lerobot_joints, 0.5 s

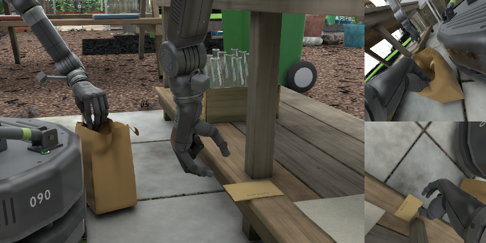R joints 7 73 -50 98 17 -29 -73, 245 -499 238, 51 -49 -71, -51 49 -70, 36, tips 15 21 125, 24 72 126, 6 73 126, -10 40 66, -21 39 60. L joints 78 12 -126 57 -2 34 39, 379 -28 207, -12 -32 -94, 34 88 -34, 0, tips 13 -40 124, 21 -46 124, 4 -47 125, -12 -47 122, -27 -49 109. Torso joints 9. Camera -448 -853 550, 81 51 -28, 53 -85 -1
{"right_j1.pos": 6.5, "right_j2.pos": 73.3, "right_j3.pos": -50.2, "right_j4.pos": 98.1, "right_j5.pos": 16.7, "right_j6.pos": -29.2, "right_j7.pos": -72.7, "right_grip.pos": 38, "right_thumb_x.pos": 15.1, "right_thumb_y.pos": 21.3, "right_thumb_z.pos": 124.5, "right_index_x.pos": 23.7, "right_index_y.pos": 72.4, "right_index_z.pos": 125.8, "right_middle_x.pos": 5.9, "right_middle_y.pos": 72.8, "right_middle_z.pos": 125.6, "right_ring_x.pos": -10.1, "right_ring_y.pos": 39.9, "right_ring_z.pos": 65.8, "right_little_x.pos": -21.4, "right_little_y.pos": 39.0, "right_little_z.pos": 59.5, "left_j1.pos": 78.5, "left_j2.pos": 12.0, "left_j3.pos": -126.3, "left_j4.pos": 57.4, "left_j5.pos": -1.7, "left_j6.pos": 34.2, "left_j7.pos": 38.8, "left_grip.pos": 0, "left_thumb_x.pos": 13.1, "left_thumb_y.pos": -40.2, "left_thumb_z.pos": 124.2, "left_index_x.pos": 21.0, "left_index_y.pos": -46.0, "left_index_z.pos": 124.1, "left_middle_x.pos": 4.5, "left_middle_y.pos": -46.8, "left_middle_z.pos": 125.5, "left_ring_x.pos": -12.5, "left_ring_y.pos": -46.8, "left_ring_z.pos": 121.9, "left_little_x.pos": -27.0, "left_little_y.pos": -49.3, "left_little_z.pos": 109.4, "t1.pos": 9.2}

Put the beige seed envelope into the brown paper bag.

{"right_j1.pos": 9.0, "right_j2.pos": 59.2, "right_j3.pos": -48.9, "right_j4.pos": 78.8, "right_j5.pos": 7.1, "right_j6.pos": -23.9, "right_j7.pos": -72.9, "right_grip.pos": 38, "right_thumb_x.pos": 15.2, "right_thumb_y.pos": 20.8, "right_thumb_z.pos": 124.7, "right_index_x.pos": 24.4, "right_index_y.pos": 71.8, "right_index_z.pos": 125.6, "right_middle_x.pos": 5.9, "right_middle_y.pos": 72.8, "right_middle_z.pos": 125.5, "right_ring_x.pos": -10.2, "right_ring_y.pos": 39.8, "right_ring_z.pos": 65.8, "right_little_x.pos": -21.1, "right_little_y.pos": 39.1, "right_little_z.pos": 59.7, "left_j1.pos": 78.5, "left_j2.pos": 12.0, "left_j3.pos": -126.3, "left_j4.pos": 57.3, "left_j5.pos": -1.7, "left_j6.pos": 34.2, "left_j7.pos": 38.8, "left_grip.pos": 0, "left_thumb_x.pos": 16.6, "left_thumb_y.pos": -54.6, "left_thumb_z.pos": 119.4, "left_index_x.pos": 20.1, "left_index_y.pos": -39.9, "left_index_z.pos": 121.5, "left_middle_x.pos": 4.9, "left_middle_y.pos": -43.7, "left_middle_z.pos": 123.4, "left_ring_x.pos": -12.4, "left_ring_y.pos": -47.5, "left_ring_z.pos": 121.9, "left_little_x.pos": -27.1, "left_little_y.pos": -49.2, "left_little_z.pos": 109.4, "t1.pos": 9.1}
